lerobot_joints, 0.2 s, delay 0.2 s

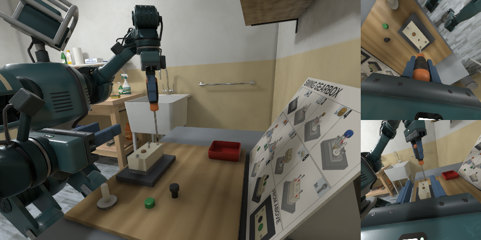R joints 69 87 -79 104 1 63 -100, 411 -261 1050, 17 98 0, 98 -17 -1, 46. L joints 125 -1 -105 68 129 -90 89, 447 -61 1088, -2 0 -100, -41 91 1, 29. Torso joints 336. Base. Camera 641 -580 1159, -20 94 -26, 98 20 -6
{"right_j1.pos": 68.5, "right_j2.pos": 86.6, "right_j3.pos": -78.8, "right_j4.pos": 104.2, "right_j5.pos": 1.3, "right_j6.pos": 62.6, "right_j7.pos": -100.2, "right_grip.pos": 42, "left_j1.pos": 124.6, "left_j2.pos": -1.1, "left_j3.pos": -105.2, "left_j4.pos": 68.1, "left_j5.pos": 128.7, "left_j6.pos": -90.5, "left_j7.pos": 89.0, "left_grip.pos": 26, "t1.pos": 336.3, "forward.pos": 0.0, "left.pos": 0.0, "turn_left.pos": 0.0}

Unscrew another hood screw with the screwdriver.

{"right_j1.pos": 68.6, "right_j2.pos": 86.7, "right_j3.pos": -78.7, "right_j4.pos": 104.2, "right_j5.pos": 1.3, "right_j6.pos": 62.6, "right_j7.pos": -100.0, "right_grip.pos": 42, "left_j1.pos": 120.5, "left_j2.pos": -0.2, "left_j3.pos": -98.4, "left_j4.pos": 68.4, "left_j5.pos": 121.7, "left_j6.pos": -94.8, "left_j7.pos": 39.2, "left_grip.pos": 1, "t1.pos": 335.3, "forward.pos": 0.0, "left.pos": -0.1, "turn_left.pos": 0.0}
